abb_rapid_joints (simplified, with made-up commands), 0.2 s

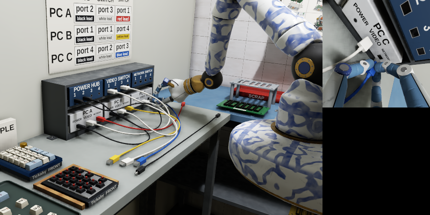R joints 21 49 -7 119 -33 -55 74, 624 -173 44, 89 2 -46, 24 -87 44, 4, tips 0 -13 146, 3 2 141, -11 7 146. Torso joints 511. Base. Camera -35 862 383, 50 -82 -29, -84 -54 6
MoveAbsJ [20.9,48.8,-7.5,118.8,-33.2,-54.5,73.7], v10, fine, tool0;
g_MoveTo 4.4;
Set_thumb [0.0,-13.4,145.8];
Set_index [3.0,2.1,140.9];
Set_middle [-11.5,7.1,146.0];
Set_torso [511.1];
Set_base [0.0,0.0,0.0];

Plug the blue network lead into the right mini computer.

MoveAbsJ [21.4,49.0,-7.4,118.4,-34.0,-54.7,74.1], v10, fine, tool0;
g_MoveTo 0.0;
Set_thumb [-1.0,2.1,137.8];
Set_index [1.5,1.1,140.4];
Set_middle [3.5,-11.9,133.0];
